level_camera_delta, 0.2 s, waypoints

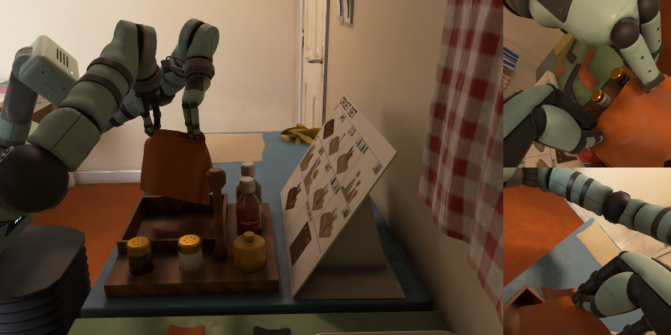R -215 250 854, 0 100 0, -1 0 100, 0, tips 10 38 103, 18 37 103, 2 45 107. L -125 260 854, 0 100 0, 0 0 100, 0, tips 14 -32 105, 16 -44 106, 4 -41 105. Base. Camera 482, -1 37 93, 100 2 0

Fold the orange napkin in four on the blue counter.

R500500501t504518492i498493497m501489494 L500500500t500479491i500515493m500505497 B500500500
